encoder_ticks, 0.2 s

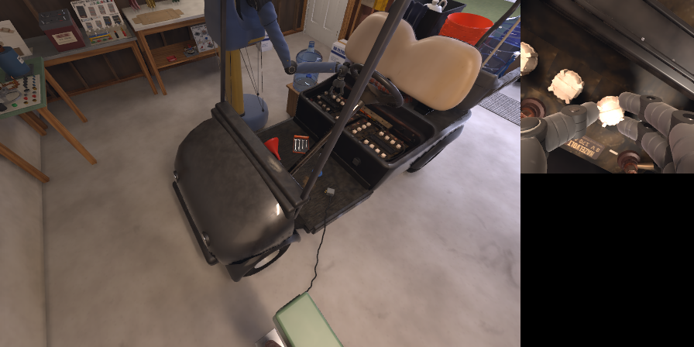R joints 19 20 20 69 71 -102 143, 643 -718 532, 0 1 -100, -50 87 1, 20, tips 0 -20 175, 15 22 177, -15 23 177. Torso joints 670. Base. Camera -934 -1977 1822, 29 51 -81, 87 -50 0
2259,2274,2279,2836,2855,890,3680,20,0,-20,175,15,22,177,-15,23,177,670,0,0,2048

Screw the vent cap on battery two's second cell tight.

2264,2273,2278,2828,2889,897,3801,5,0,3,165,15,1,170,-15,4,170,670,0,0,2048
